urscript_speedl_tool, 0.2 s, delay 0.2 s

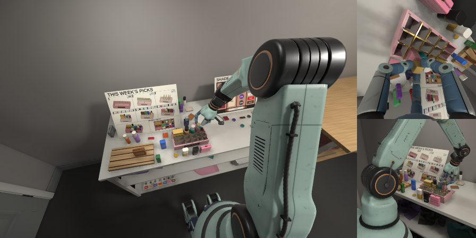R 127 585 444, -38 92 -7, -90 -38 -20, 18, tips 0 -16 145, 16 8 147, -15 9 147. Base. Camera 693, 0 77 64, 100 0 0

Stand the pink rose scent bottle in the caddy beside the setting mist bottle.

speedl(in_tool([-0.001, -0.003, 0.010, 0.00, 0.00, 0.00]), a=5)
rq_move(249)
set_thumb([0.000, 0.000, 0.000])
set_index([0.005, 0.000, 0.000])
set_middle([0.004, 0.006, -0.002])
set_base([0.000, 0.000, 0.00])
